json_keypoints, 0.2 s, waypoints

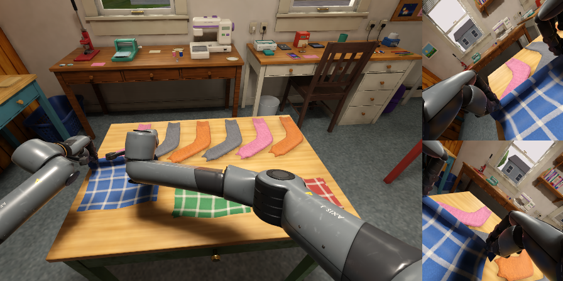R 665 173 182, 23 3 -97, 97 11 23, 0, tips 16 39 124, 24 50 125, 6 49 124, -14 43 56. L 653 365 183, 26 0 -97, -97 0 -26, 0, tips 15 -39 124, 23 -46 123, 6 -47 125, -14 -43 56. Base. Head -5 41. Camera 134 -7 688, 75 -7 -66, -9 -100 0
{"right": {"points": [638.1, 169.7, 298.4, 655.6, 172.1, 179.3, 674.9, 174.2, 183.8], "thumb": [16.4, 39.2, 123.9], "index": [23.7, 50.2, 124.7], "middle": [5.6, 48.7, 124.1], "ring": [-13.5, 42.6, 56.2]}, "left": {"points": [621.9, 365.6, 299.1, 643.3, 365.5, 180.6, 662.6, 365.5, 185.8], "thumb": [15.5, -39.2, 124.0], "index": [23.4, -46.4, 123.5], "middle": [5.6, -46.8, 124.7], "ring": [-13.6, -42.8, 56.1]}, "base": [0.0, 0.0, 0.000], "head": [-0.089, 0.721]}

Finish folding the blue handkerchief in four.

{"right": {"points": [631.7, 168.3, 304.0, 644.9, 170.0, 184.3, 664.4, 172.2, 188.2], "thumb": [18.9, 61.0, 115.2], "index": [22.9, 38.2, 119.8], "middle": [5.6, 40.6, 119.7], "ring": [-13.4, 42.6, 56.2]}, "left": {"points": [615.4, 365.4, 304.9, 631.7, 365.7, 185.6, 651.2, 365.7, 190.0], "thumb": [19.0, -61.1, 115.4], "index": [22.7, -37.7, 119.9], "middle": [5.6, -38.6, 119.5], "ring": [-13.3, -42.1, 56.6]}}
